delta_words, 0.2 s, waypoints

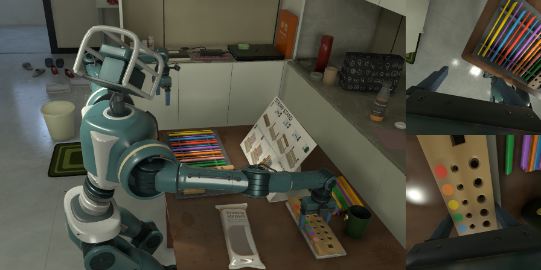R 448 982 1015, 0 100 -1, 98 0 20, 85. L -155 794 1631, 0 100 0, 45 0 -89, 110. Base. Camera 1766, 2 52 85, 100 -4 0

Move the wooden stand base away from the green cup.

R right 0 tipaway 0 close 10 L right 0 B500500500
